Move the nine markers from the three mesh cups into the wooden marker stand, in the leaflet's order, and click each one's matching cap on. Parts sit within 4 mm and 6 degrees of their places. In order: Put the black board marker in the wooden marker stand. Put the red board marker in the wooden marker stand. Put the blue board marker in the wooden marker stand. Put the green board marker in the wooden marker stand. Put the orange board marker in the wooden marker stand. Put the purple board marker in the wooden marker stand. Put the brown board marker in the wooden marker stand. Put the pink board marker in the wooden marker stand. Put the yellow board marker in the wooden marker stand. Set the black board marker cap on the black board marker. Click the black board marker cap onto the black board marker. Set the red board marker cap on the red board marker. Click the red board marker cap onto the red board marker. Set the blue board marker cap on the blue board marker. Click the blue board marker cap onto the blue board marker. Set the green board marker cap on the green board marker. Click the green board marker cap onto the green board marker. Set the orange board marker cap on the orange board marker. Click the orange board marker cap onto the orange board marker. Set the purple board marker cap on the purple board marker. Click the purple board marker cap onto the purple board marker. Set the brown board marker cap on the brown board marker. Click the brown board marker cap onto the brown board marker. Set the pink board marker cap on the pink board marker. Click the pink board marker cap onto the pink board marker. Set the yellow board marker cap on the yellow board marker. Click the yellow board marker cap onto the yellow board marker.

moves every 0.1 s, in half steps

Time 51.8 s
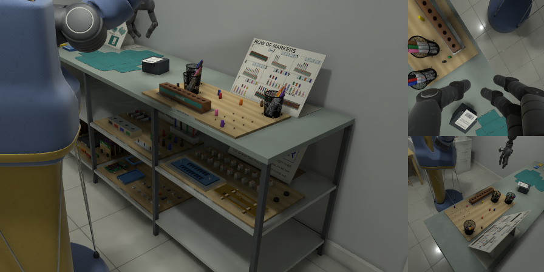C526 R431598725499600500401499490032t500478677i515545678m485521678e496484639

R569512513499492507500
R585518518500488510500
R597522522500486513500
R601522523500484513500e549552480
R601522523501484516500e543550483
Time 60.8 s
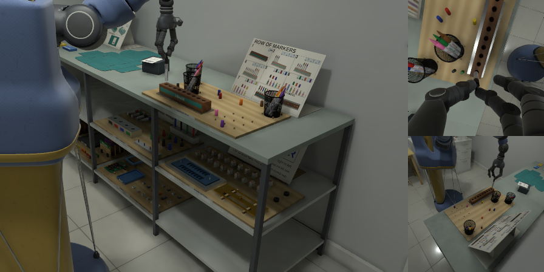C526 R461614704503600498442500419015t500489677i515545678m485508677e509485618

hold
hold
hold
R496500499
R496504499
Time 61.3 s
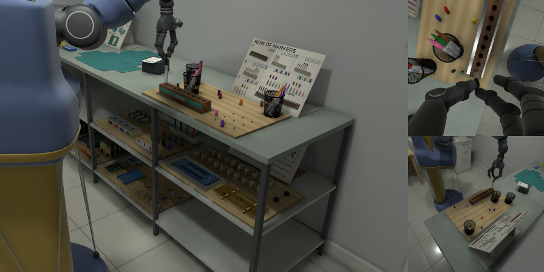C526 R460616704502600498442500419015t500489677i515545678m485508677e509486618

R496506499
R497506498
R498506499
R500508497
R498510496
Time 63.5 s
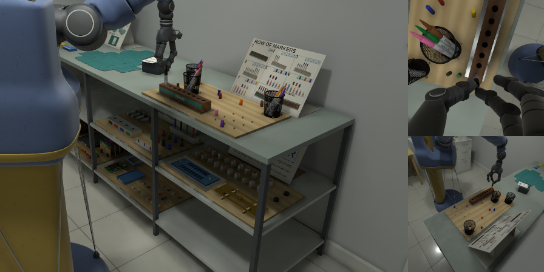C526 R460628704502600498442500419015t500489677i515545678m485508677e510491624

Rt500497499m500503500
hold
hold
Rt500497499m500503500
Rt500496500
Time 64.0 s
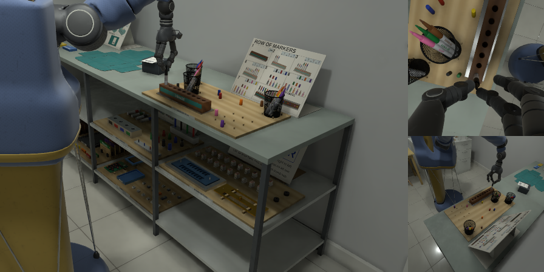C526 R460628704502600498442500419019t500486676i515545678m485511677e510491624

Rt500496500m500503500
Rt500495501m500503500
Rt500495501m500503500
Rm500504501
Rm500504501
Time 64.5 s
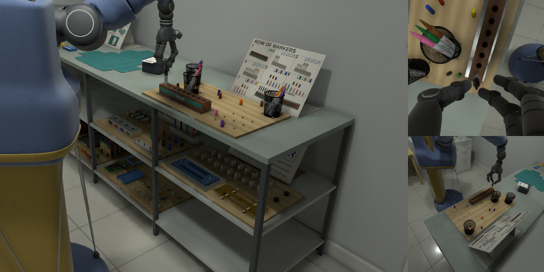C526 R460628704502600498442500419028t500479677i515545678m485516677e510491624

Rm500504501
Rm500504500
R498494499
R500476500500502503500
R505454504499502504500
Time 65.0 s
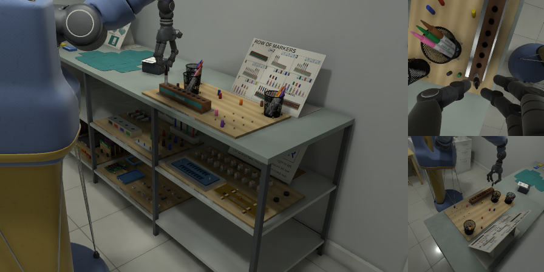C526 R460627704501600498441499419031t500479677i515545678m485521678e511491623

R519438515498502509500
R534432529497504513500
R553444546498506519500
R567462557497506520500
R578482563496506522500
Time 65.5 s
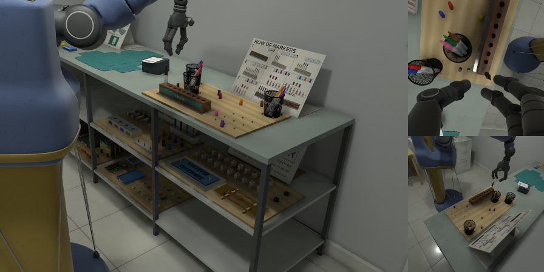C526 R469613712489599497439491421032t500478677i515545678m485521678e514492617

R578494566496508522500
R579504564497508523500
R579510564497508523500
R581516562497506523500
R578520563496506522500
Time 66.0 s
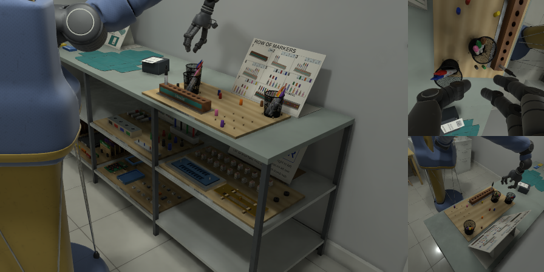C526 R490614731467594493438473426032t500478677i515545678m485521678e513499629

R575526563496508522500e469532590
R572530561497506520500e459530595
R559534551499504514500e469542585
R542538540500504510500
R519536525501504506500
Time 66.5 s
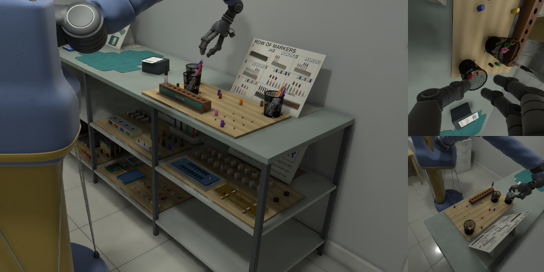C526 R509623748450586490442458431032t500478677i515545678m485521678e504507650

R503528510502502504500
R494514501
hold
R494496498
hold
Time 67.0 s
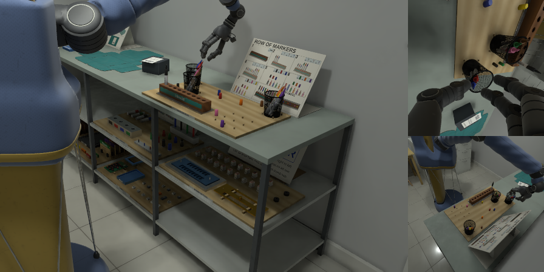C526 R509628750448585491442457431032t500478677i515545678m485521678e505511652

R497498498500502500500
R491508495500508497500
R485516491501512496500
R480520490501510496500
R483518492500508497500
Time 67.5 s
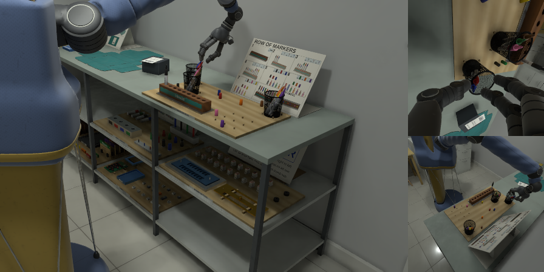C526 R507631749449586494437458435032t500478677i515545678m485521678e509513647

R484518495
R485516496
R490508497
hold
hold
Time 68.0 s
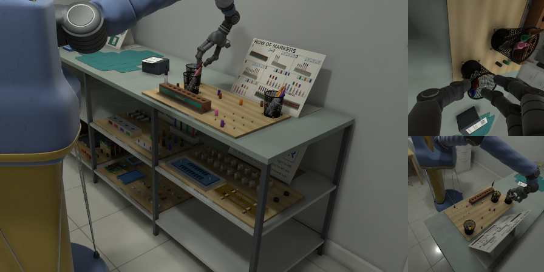C526 R504635749450586494435458436032t500478677i515545678m485521678e511515646

hold
Rt500503501m500497501
hold
Rt500504500
Rt500505499m500496500
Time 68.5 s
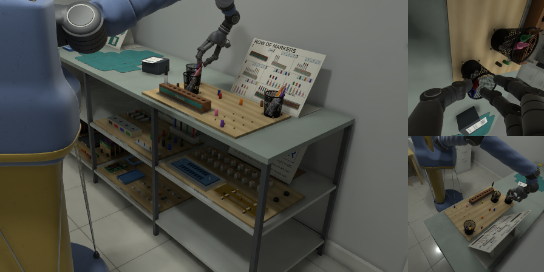C526 R504635748450586495435458436028t500481678i515545678m485518679e511515646

Rt500506499m500496499
Rt500505499m500496499
Rt500505499m500496499
Rt500504499m500496499
Rm500496499
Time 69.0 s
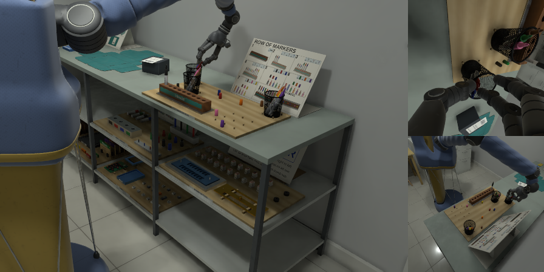C526 R504635748450586495435458436017t500489676i515545678m485512678e511515646

Rm500496499
Rm500496499
hold
Rm500496500
hold
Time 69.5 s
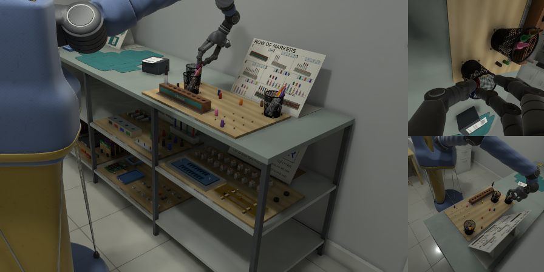C526 R504635748450586495435458436015t500490676i515545678m485509677e511515646

R500494497501500498500m500496499
R501480498501500496500m500496498
R502462497501500493500m500497498
R500442497502500484500
R495426496503500477500
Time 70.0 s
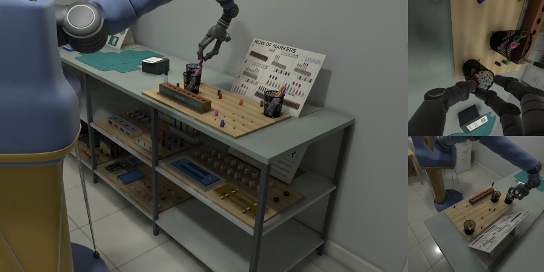C526 R505627749457590496432465436014t500489676i515545678m485508677e510510644

R488404499502500468500
R487394497501500463500
R481388498502498461500
R478392496502498461500
R476398494502500461500e434422500
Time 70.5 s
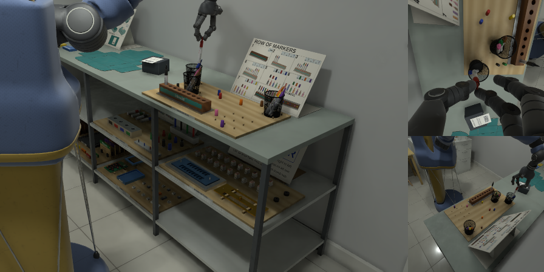C526 R502600748488599500425491435014t500489676i515545678m485508676e497485638

R472406491500500467500e450444499
R467426474500500480500e482470484
R462450455499500492500e505484468
R453482433
R446502426
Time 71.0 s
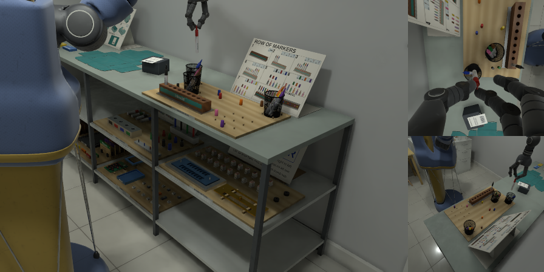C526 R493588737501600501424501435014t500489676i515545678m485507676e495475628

R450514434
R462516451
R478510473
hold
R497498498
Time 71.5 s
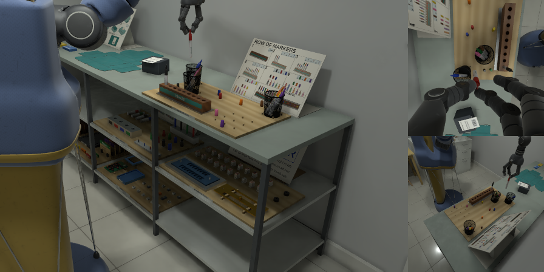C526 R487591729501600500424501435014t500489676i515545678m485507676e499476621

hold
hold
hold
hold
R498496496
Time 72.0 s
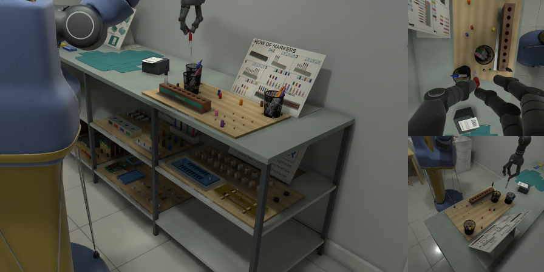C526 R487591729500600500424500435014t500489676i515545678m485507676e500476621

hold
hold
hold
R488506483
R476516466499498502500
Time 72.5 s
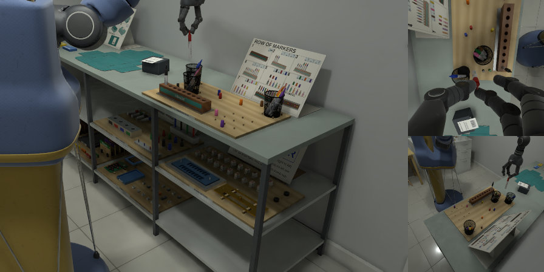C526 R486591728500600500424500435014t500489676i515545678m485507676e500476620

R463526446500494503500
R456534436500492503500
R453542430499492504500
R451548429498490506500
R451552429498490506500
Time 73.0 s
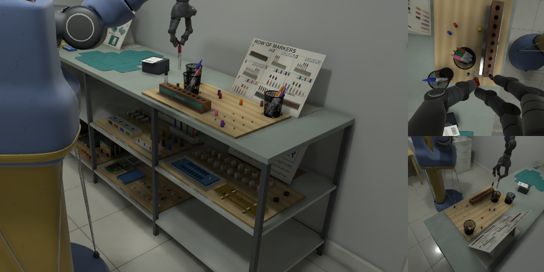C526 R474604709497600500430498429014t500489676i515545678m485507676e509482610

R451552432499490504500
R457550441498492503500
R467548454498494503500
R482540474
R493530487
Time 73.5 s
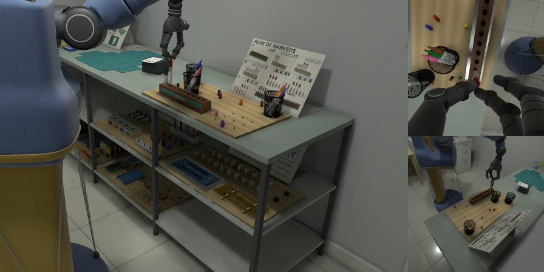C526 R467617698495600498434495425014t500489676i515545678m485507676e516490607

R498516496
hold
hold
hold
R497498498500500503500
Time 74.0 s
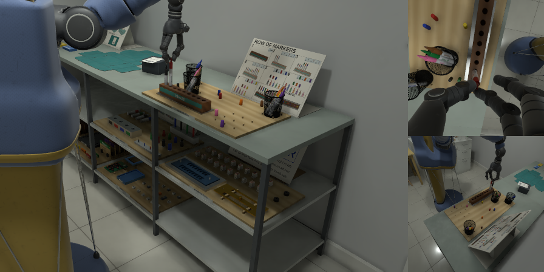C526 R467618698495600498434495425014t500489676i515545678m485507676e517491607

R497500498499500504500
hold
R498500499
R498504499
R497508498
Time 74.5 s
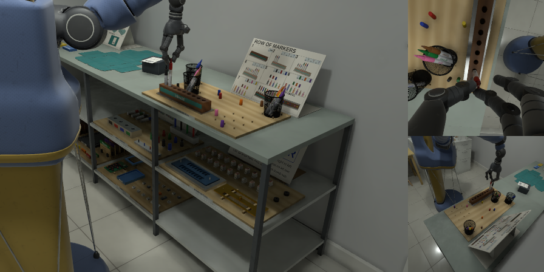C526 R466619698493600498434493426013t500490676i515545678m485507676e517493607

R497510498
R498512499m500502501
R500516497
R498520496
R497524498
